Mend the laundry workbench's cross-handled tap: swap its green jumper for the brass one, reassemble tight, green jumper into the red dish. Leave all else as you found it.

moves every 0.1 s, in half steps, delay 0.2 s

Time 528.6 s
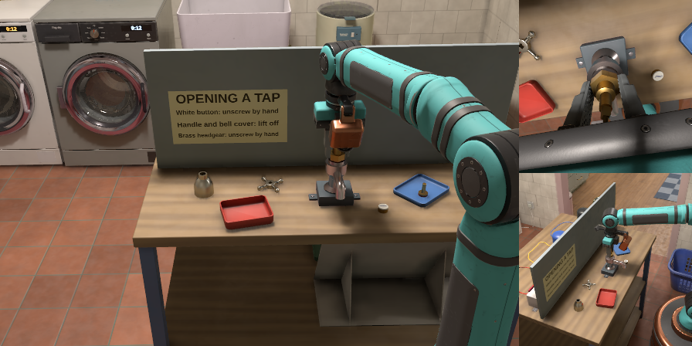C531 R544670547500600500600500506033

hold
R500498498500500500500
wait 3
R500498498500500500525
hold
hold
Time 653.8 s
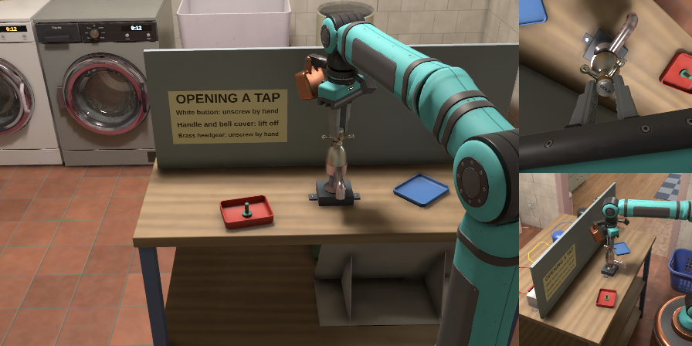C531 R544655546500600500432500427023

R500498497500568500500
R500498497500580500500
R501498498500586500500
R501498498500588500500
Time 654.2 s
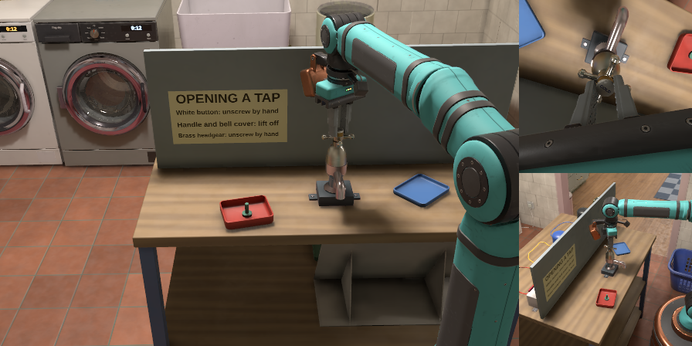C531 R544655546500600500414500449023

R501498498500590500500
R500498498500590500500
R500498498500588500500
R500498498500588500500
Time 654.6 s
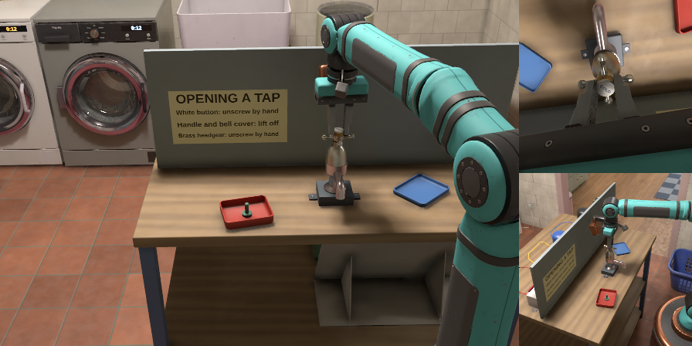C531 R544655546500600500400500498023

R500498498500588500500
R499498498500590500500
R499498498500590500500
R502498499500590500500
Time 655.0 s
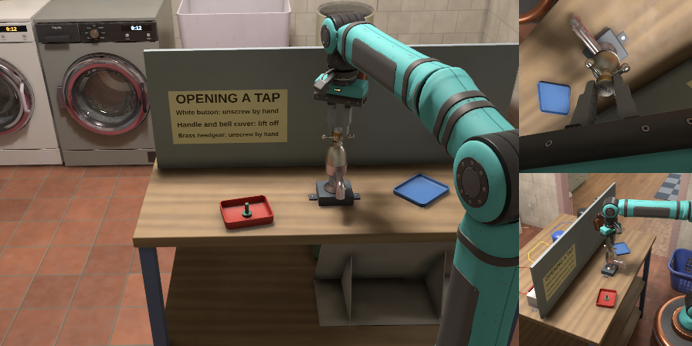C531 R544655546500600500412500548023

R501498499500588500500
R501498498500588500500
R501498498500588500500
R501498498500588500500
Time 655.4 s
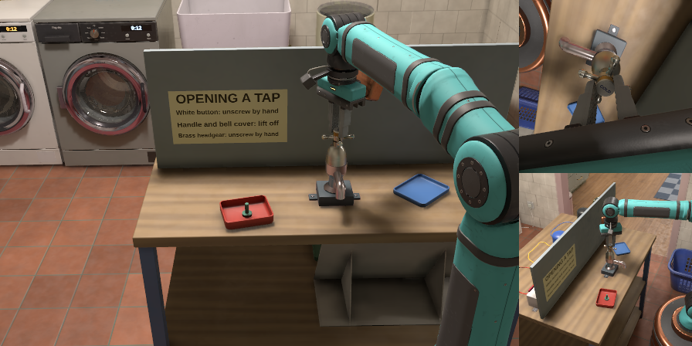C531 R544655546500600500448500586023

R501498498500590500500
R500498498500590500500
R500498498500590500500
R500498498500588500500
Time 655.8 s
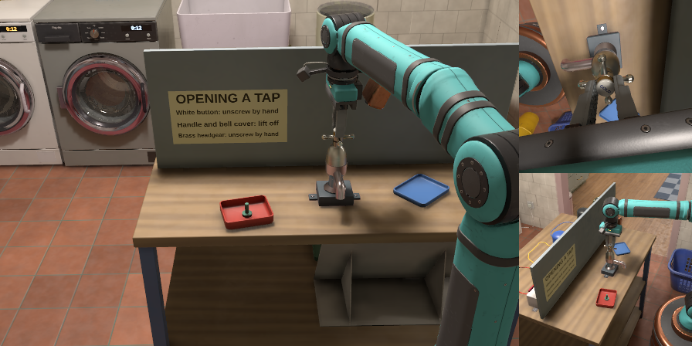C531 R544655546500600500498500600023

R501498498500588500500
R501498497500588500500
R501498497500588500500
R500498497500578500500
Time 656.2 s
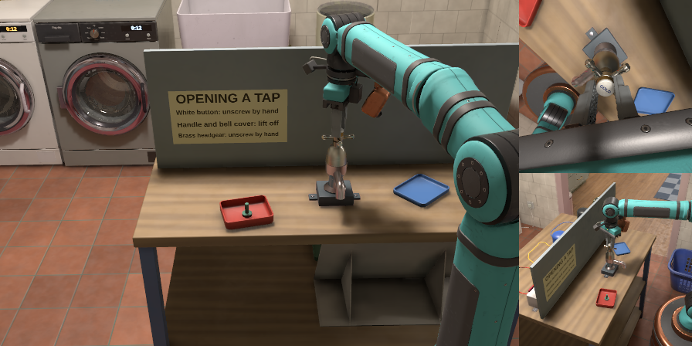C531 R544655547500600500548500588023

R500498497500500500500
hold
hold
hold
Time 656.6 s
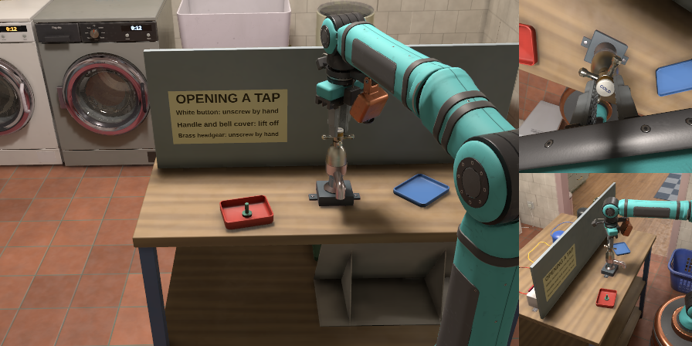C531 R544655547500600500578500563023

hold
R500498497500494500520
R500498497500472500500
R500498497500444500500
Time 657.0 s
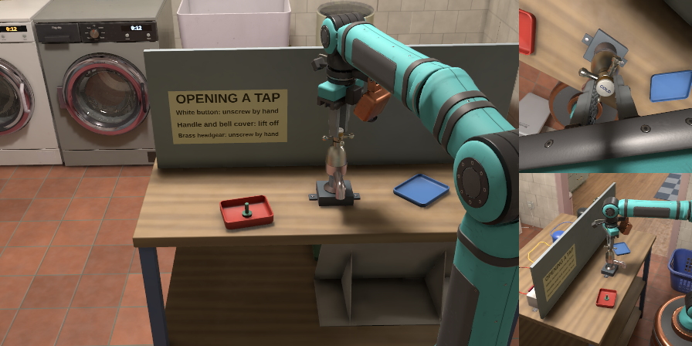C531 R544655547500600500569500572023

R502498499500426500500
R502498499500422500500
R502498499500444500500
hold
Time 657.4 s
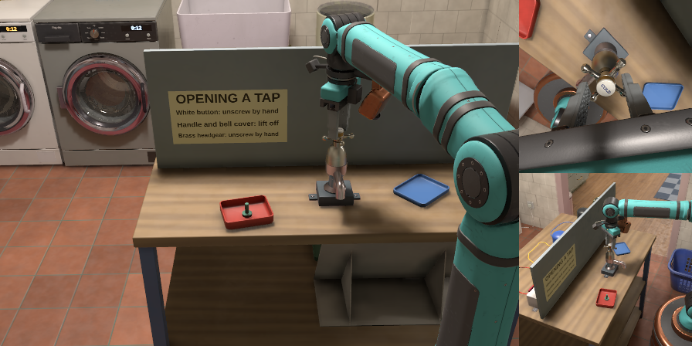C531 R544655546500600500549500587043

R499498498502490499500
hold
hold
R501496498500500500500
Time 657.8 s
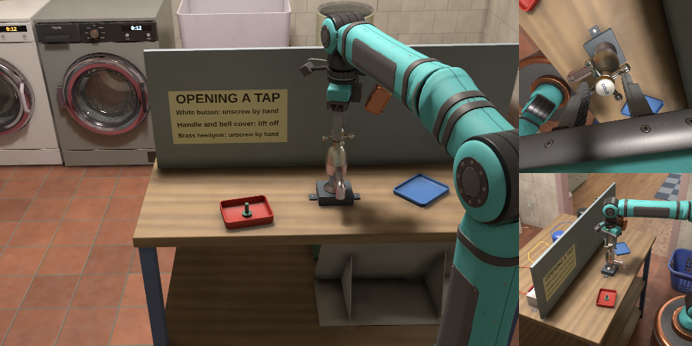C531 R544655547500600500526500596043

hold
hold
R499498498500508500471
R499498498500516500500
R499498498500522500500
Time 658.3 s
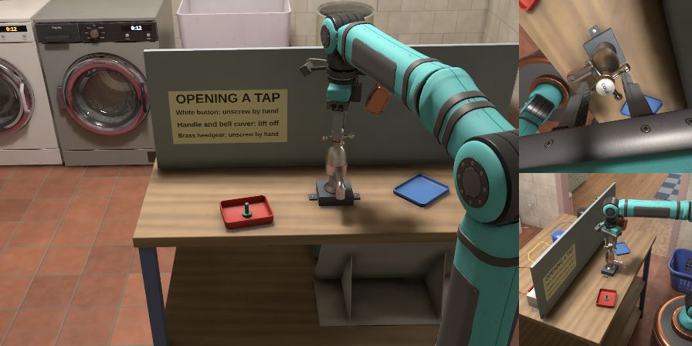C531 R544655547500600500526500597043

R499498498500524500500
R499498498500524500500
R501498497500522500500
R501498497500516500500
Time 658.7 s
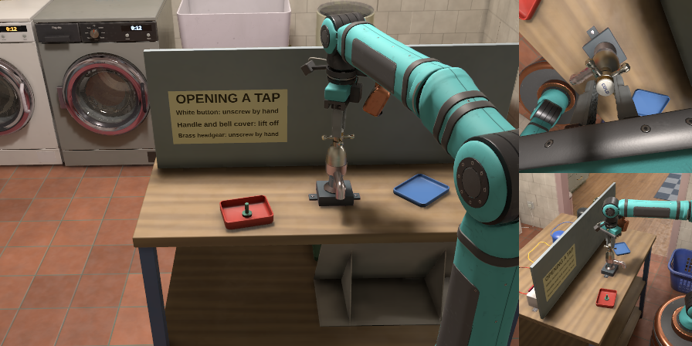C531 R544655546500600500537500593022

R501498497500512500500
R501498497500508500500
R501498497500508500500
R499498498500508500500
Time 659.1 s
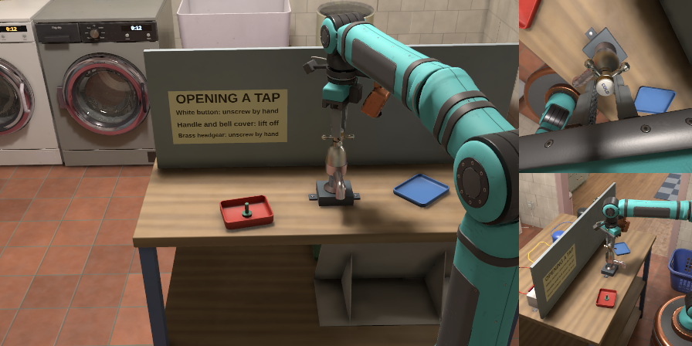C531 R544655546500600500545500589022

R499498498500508500500
R499498498500508500500
R501498497501508502500
R501498497501508502500
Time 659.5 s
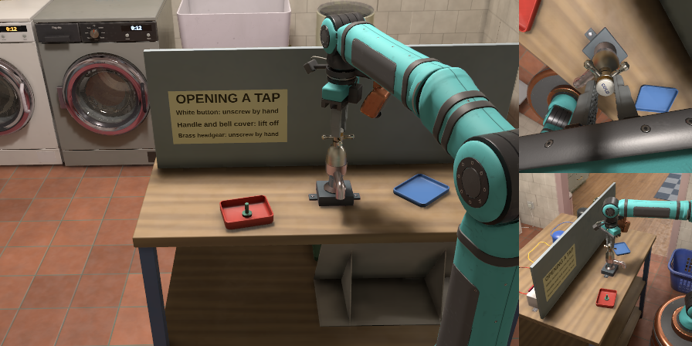C531 R544655546500600500548500588022

R501498497500508500500
R501498497500508500500
R501498497500508500500
R501498497500508500500
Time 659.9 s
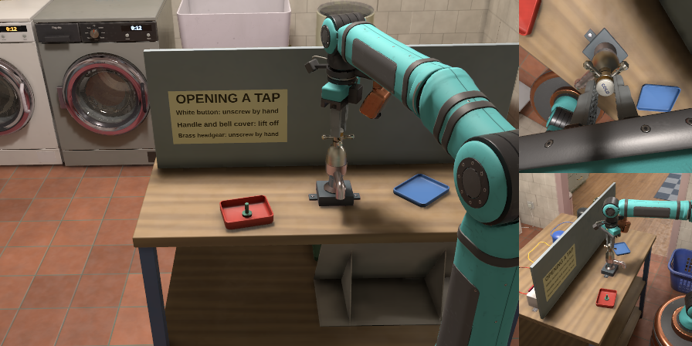C531 R544655547500600500551500586022

R501498497500508500500
R501498497500508500500
R501498497500508500500
R501498497500508500500
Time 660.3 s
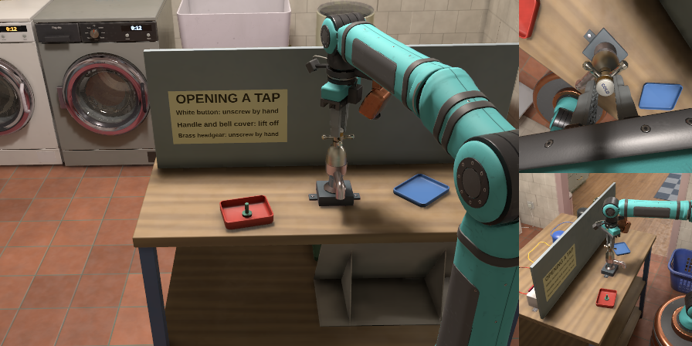C531 R544655546500600500554500584022

R501498497500508500500
R501498497500512500500
R499498498500516500500
R499498498500518500500
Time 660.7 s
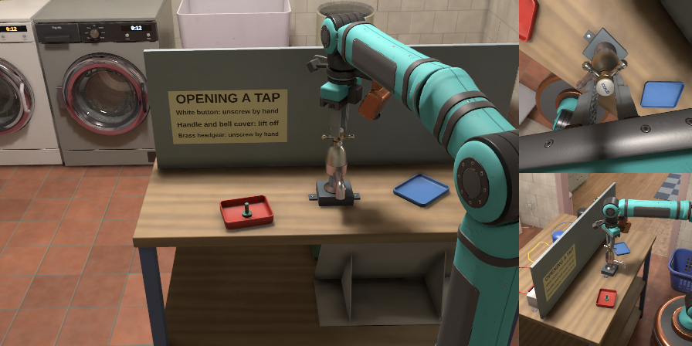C531 R544655546500600500557500582022

R500498497500518500500
hold
R500498497500508500500
hold
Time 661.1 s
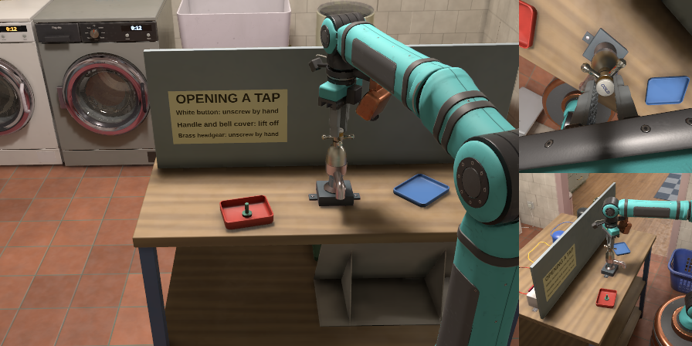C531 R544655547500600500564500577022

hold
hold
R500498497500502500520
hold
hold
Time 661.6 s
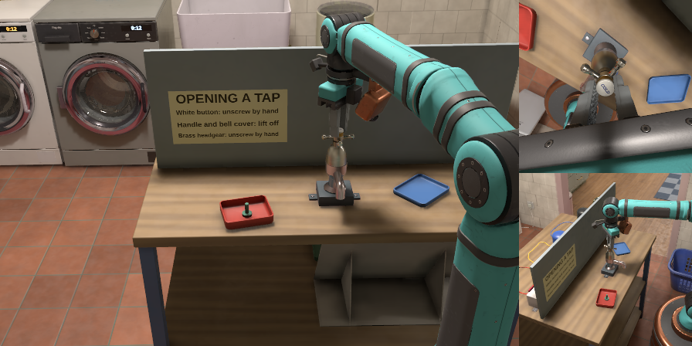C531 R544655547500600500565500576022

hold
R502490499500500500518
R502476499
R502454496500500500520
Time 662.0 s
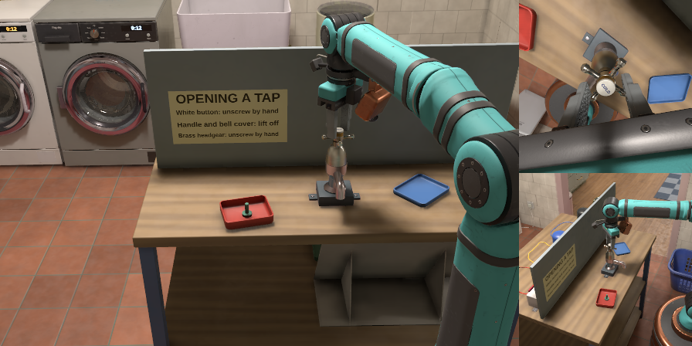C531 R544655546500600500566500575042

R502432487
R507416472
R513406451
R520404435
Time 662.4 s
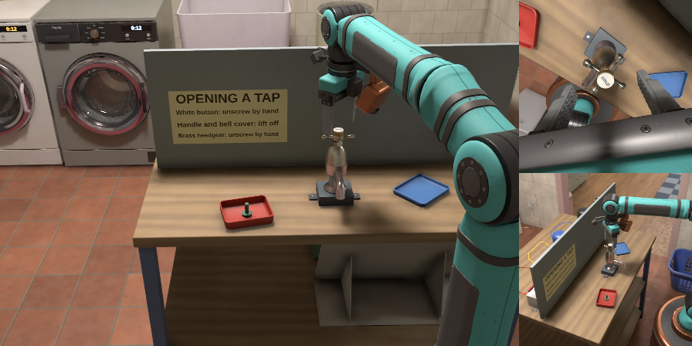C531 R545649546500600500566500575080

R523406426
R520418432
R516436446
R509458465
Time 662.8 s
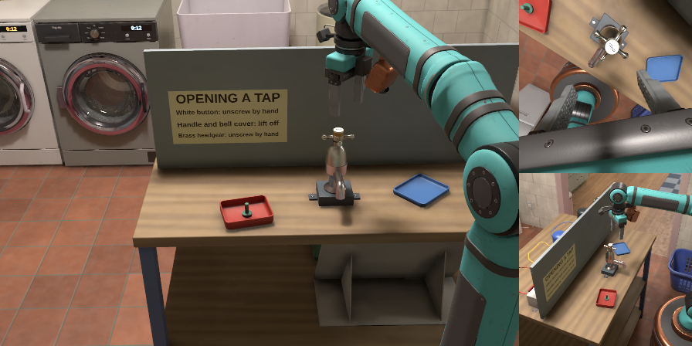C531 R547634537500600500566500575080

R505478482
hold
hold
hold
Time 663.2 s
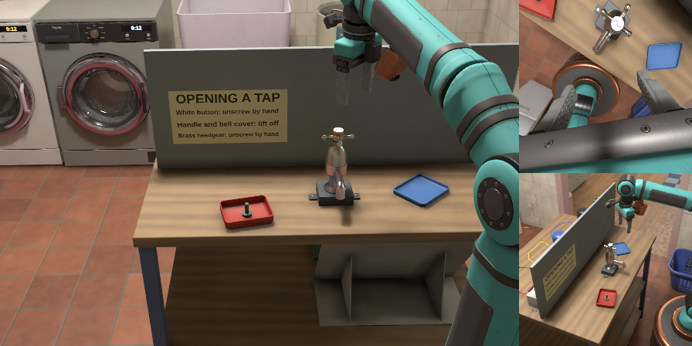C531 R549625530500600500566500575080

R500498497
hold
hold
hold
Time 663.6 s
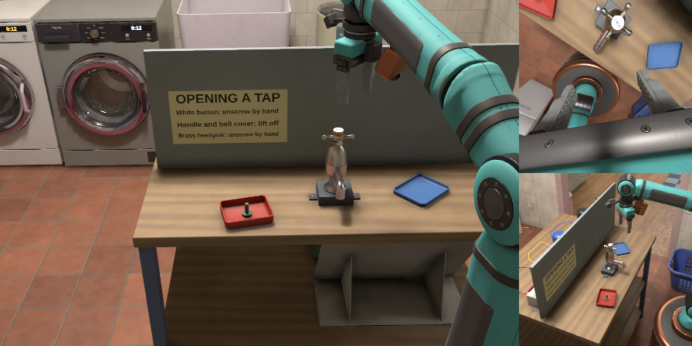C531 R549625530500600500566500575080

hold
hold
hold
hold
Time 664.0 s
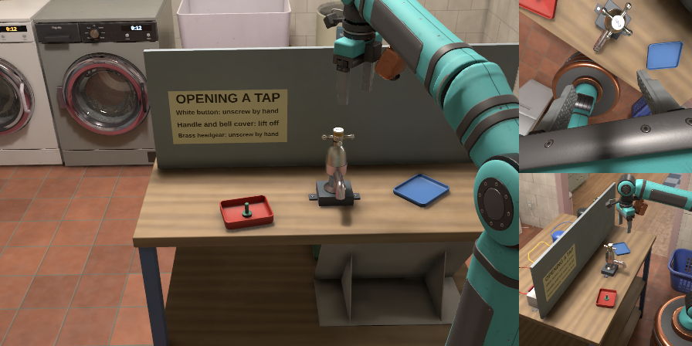C531 R549625530500600500566500575080

done
